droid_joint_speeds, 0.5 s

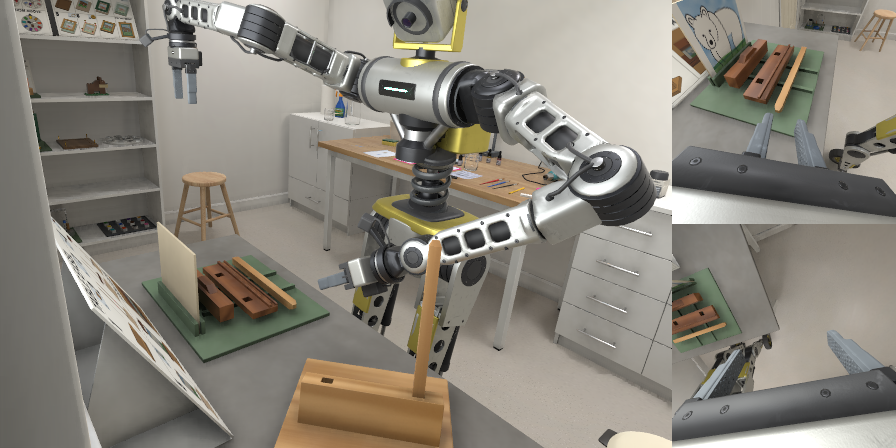R joints 110 -7 89 81 71 97 105, 422 -476 389, 0 0 -100, 0 -100 0, 110. L joints 57 69 -108 121 -141 0 -3, 330 119 104, 34 -78 -53, -94 -28 -19, 30. Torso joints 480. Base. Camera 774 778 525, -53 -77 -35, -84 54 5

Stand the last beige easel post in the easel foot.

[0.00, 0.00, 0.00, 0.00, 0.00, 0.00, 0.00, 0.00, 0.46, -1.01, -0.03, -0.32, 0.72, 0.94, 0.06, 0.73, 0.000, 0.000, 0.000, 0.000]
